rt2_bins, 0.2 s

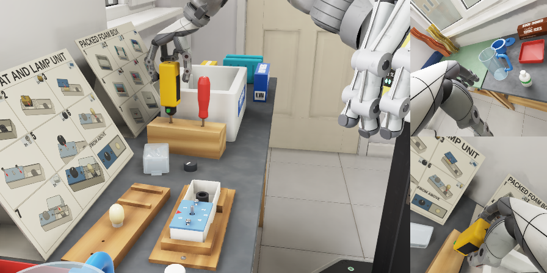R 445 -433 193, 0 0 -100, 62 -78 0, 60, tips 12 13 134, 25 88 136, 7 89 135, -11 43 72. L 618 268 340, 0 0 -100, -100 0 0, 104, tips 9 10 133, 25 -112 135, 6 -113 135, -11 -113 131. Base. Camera 947 449 443, -52 -76 -38, -82 57 0

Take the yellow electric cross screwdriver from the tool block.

0 128 127 128 128 128 128 108 128 128 128 128 128 128 128 128 128 128 128 128 128 128 128 128 128 128 0 128 128 128 128 128 128 128 128 128 128 128 128 128 128 128
